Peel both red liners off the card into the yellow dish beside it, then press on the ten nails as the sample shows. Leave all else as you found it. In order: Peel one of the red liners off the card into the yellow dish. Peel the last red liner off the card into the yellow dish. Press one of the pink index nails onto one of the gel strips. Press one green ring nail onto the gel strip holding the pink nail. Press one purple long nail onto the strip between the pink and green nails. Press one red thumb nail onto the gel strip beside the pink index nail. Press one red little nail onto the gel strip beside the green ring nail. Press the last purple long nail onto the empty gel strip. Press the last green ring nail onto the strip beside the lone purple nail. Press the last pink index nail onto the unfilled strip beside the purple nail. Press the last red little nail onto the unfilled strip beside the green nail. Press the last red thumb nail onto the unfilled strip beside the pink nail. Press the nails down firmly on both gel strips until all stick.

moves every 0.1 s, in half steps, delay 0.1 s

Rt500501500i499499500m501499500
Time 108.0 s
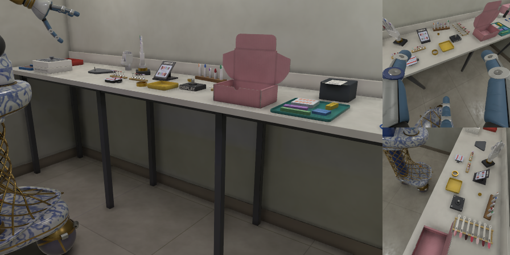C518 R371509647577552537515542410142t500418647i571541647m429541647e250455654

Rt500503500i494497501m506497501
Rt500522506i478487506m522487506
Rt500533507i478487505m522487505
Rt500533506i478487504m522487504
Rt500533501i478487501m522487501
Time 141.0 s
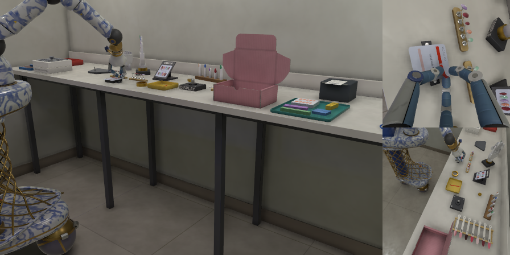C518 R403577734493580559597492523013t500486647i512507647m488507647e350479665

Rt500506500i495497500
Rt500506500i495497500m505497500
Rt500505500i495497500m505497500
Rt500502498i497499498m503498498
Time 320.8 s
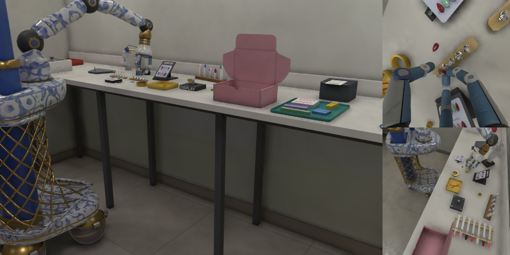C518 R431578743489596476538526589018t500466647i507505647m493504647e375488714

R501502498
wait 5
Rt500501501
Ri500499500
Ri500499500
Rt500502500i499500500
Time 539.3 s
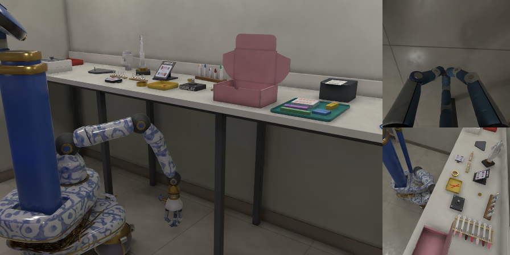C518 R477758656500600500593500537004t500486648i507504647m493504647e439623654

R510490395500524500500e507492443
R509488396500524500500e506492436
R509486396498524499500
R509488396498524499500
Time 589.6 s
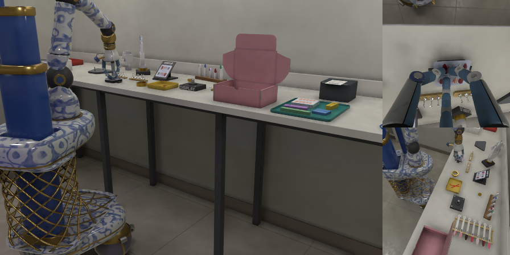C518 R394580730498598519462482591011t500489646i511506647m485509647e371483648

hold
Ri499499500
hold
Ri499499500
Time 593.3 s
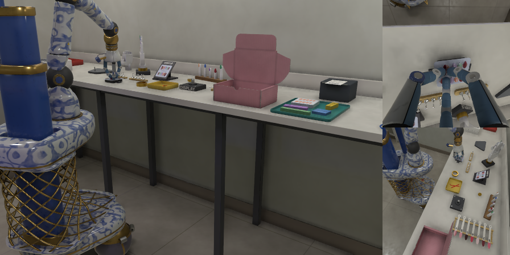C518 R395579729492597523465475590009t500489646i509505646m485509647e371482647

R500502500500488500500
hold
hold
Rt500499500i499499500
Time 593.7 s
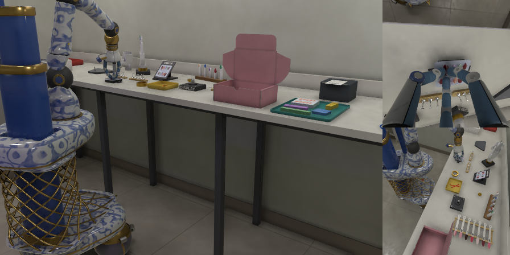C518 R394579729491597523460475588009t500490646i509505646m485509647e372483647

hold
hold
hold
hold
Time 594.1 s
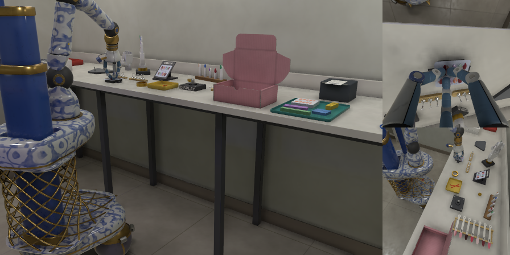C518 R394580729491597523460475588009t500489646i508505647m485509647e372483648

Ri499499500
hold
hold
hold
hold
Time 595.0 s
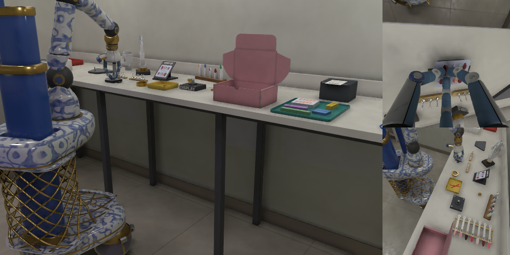C518 R394579729491597523460475588009t500489646i508505647m485509647e372483648

R502500501503500504500
R503500499504500505500
R503500499504498505500
R501500498504498505500
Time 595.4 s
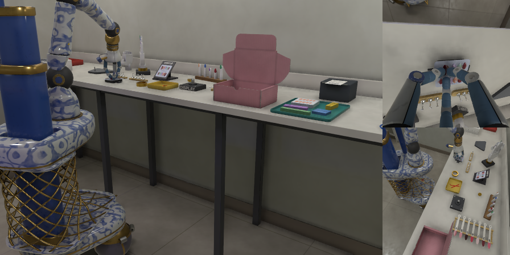C518 R395579729489596525460473588009t500489646i508505647m485509647e372483647

R503500499503498506500
R501500498505500507500
R503500499505500507500
R501500498504498505500
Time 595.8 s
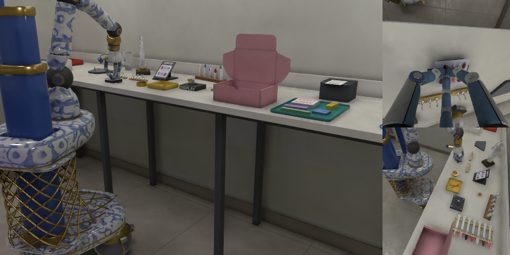C518 R395579729484595528461468586009t500489646i508505647m485509647e373483647

hold
hold
hold
hold
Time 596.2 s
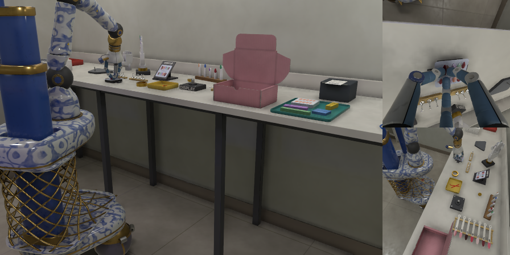C518 R395579729482594529461466585009t500489646i508505647m485509647e373483646

hold
R503500499501500503500
R503500499503498504500
R501500498504498505500
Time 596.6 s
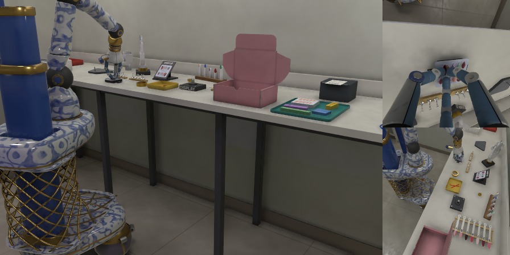C518 R395579729481594530461465585009t500489646i508505647m485509647e373483646

R501500498503496506500
R500500500503496506500
R503500499504498505500
R501500498504498505500
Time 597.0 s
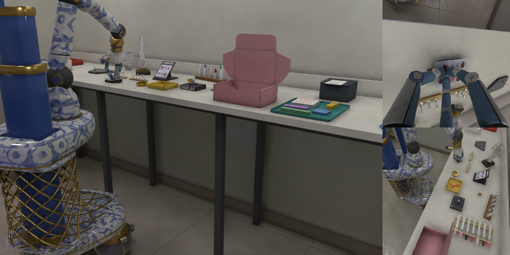C518 R395579729477592532460461583009t500489646i508504647m485509647e375483646

R501502498503496504500
R500500500501498503500
hold
hold
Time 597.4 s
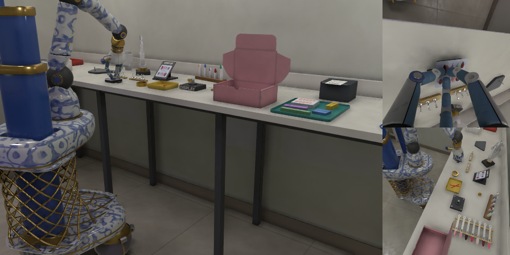C518 R395579729475591533460459582009t500489646i508504647m485509647e376483646

hold
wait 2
R500502500503500504500
hold
R500500500504498505500
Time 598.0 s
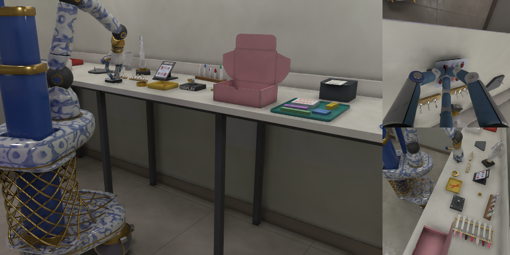C518 R395579729473590534461458582008t500489645i508504647m485509647e376483646

R500500500504498505500
R503500499504500505500
R502500501504500505500
R500500500503500506500
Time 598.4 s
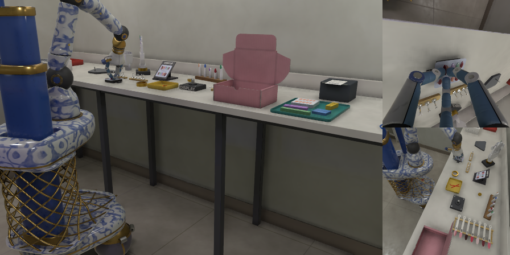C518 R395579729470588536461454580009t500489646i508504647m485509647e377483645

hold
R500500500501500503500
hold
hold
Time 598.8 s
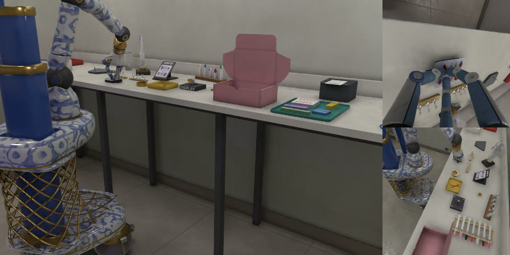C518 R395579729468587537463452579009t500489646i508504647m485509647e378484645

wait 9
Rt500497501
Rt500496502
hold
Rt500496502
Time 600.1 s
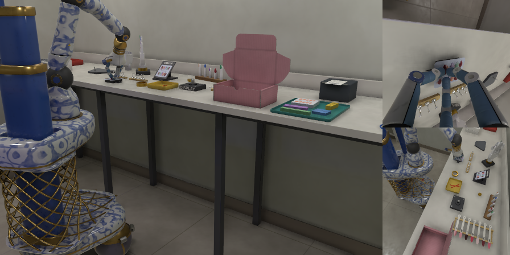C518 R395579729468587537463452579009t500489646i508504647m485509647e378484645

Rt500496502
hold
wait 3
R501500498499500497500
R501500498497500496500
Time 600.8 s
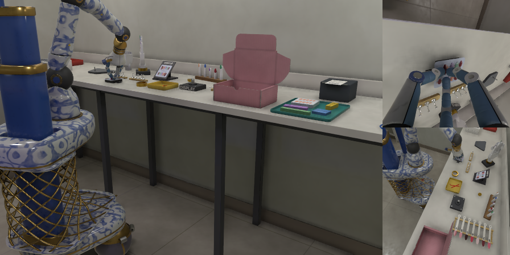C518 R396579729469587537462452579009t500488646i508504647m485509647e378483645

R500500500496500495500
R500500500496500495500t500497501
R500500500496500495500
R500498500497500496500
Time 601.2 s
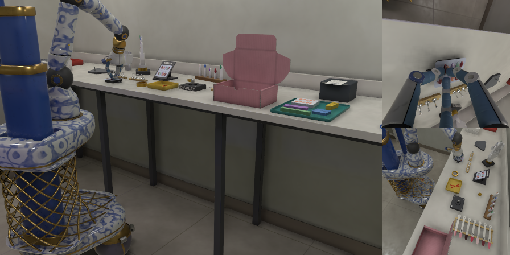C518 R396579729471589535461456581009t500488646i508504647m485509647e377483646

R500498500498500495500
R500500500497500494500
hold
Rt500499500
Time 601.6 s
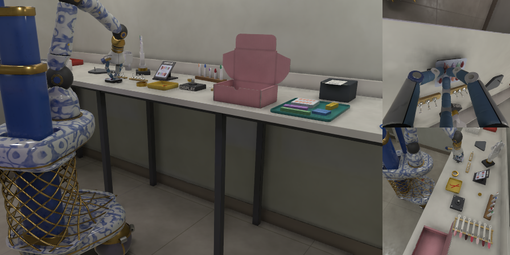C518 R396579729474591533459459582010t500487647i508504647m485509647e375483646

R500500500
hold
hold
hold
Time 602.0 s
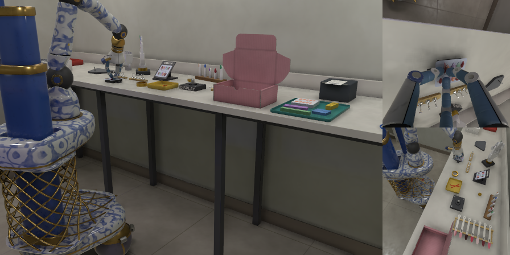C518 R396579729474591533459459582010t500486646i508504647m485509647e375483646

hold
Rt500500501
R501500498t500501501
hold
R501500498
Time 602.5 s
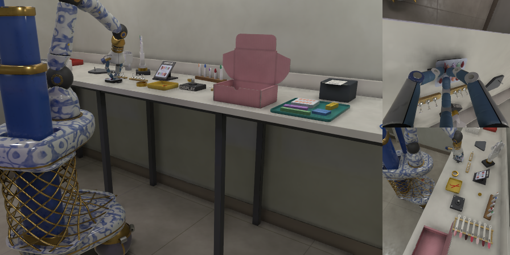C518 R396579728474591533459459582010t500487647i508504647m485509647e375483646

R503500499t500498500
R504500497t500499500
hold
R501500498t500499500
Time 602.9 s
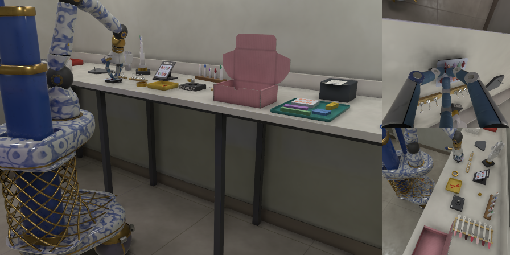C518 R396579728474591533459459582010t500487647i508504647m485509647e375483646

hold
hold
hold
hold
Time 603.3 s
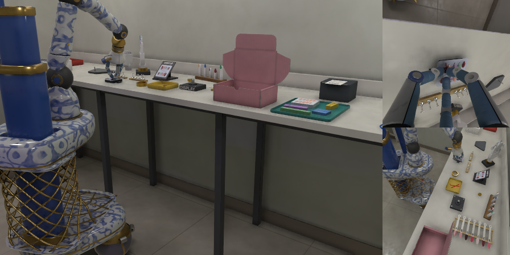C518 R396579728474591533459459582010t500487647i508504647m485509647e375483646

hold
R501500498
hold
hold
R501500498
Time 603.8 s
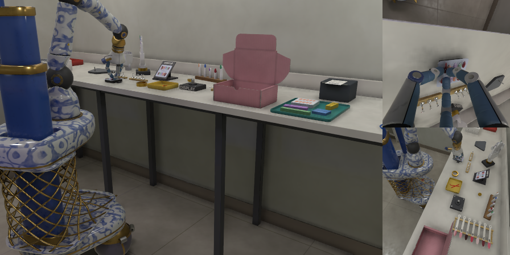C518 R396579728474591533459459582010t500486647i508504647m485509647e375483646

hold
R503498499
R503498499
hold
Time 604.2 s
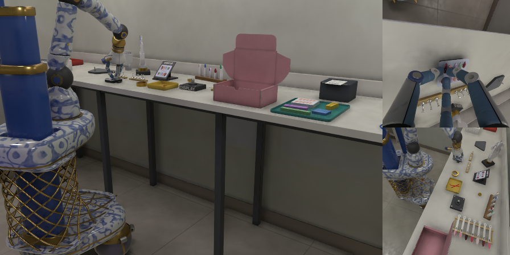C518 R397578727474591533459459582010t500486647i508504647m485509647e375483645

R501500498
R501500498
R501500498
R501500498
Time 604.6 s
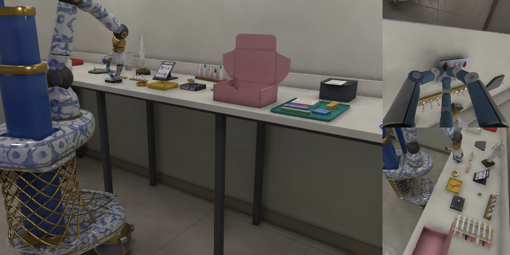C518 R397579727474591533459459582010t500486647i508504647m485509647e375483645

R503500499
hold
hold
hold
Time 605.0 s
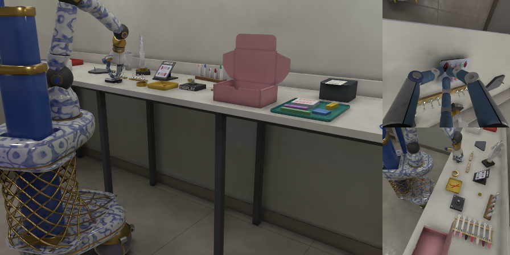C518 R397579727474591533459459582010t500486647i508504647m485509647e375483645

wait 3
R500490500
R500482500
R499482502496510500500
R498486504491520500500
R498492504489528499500
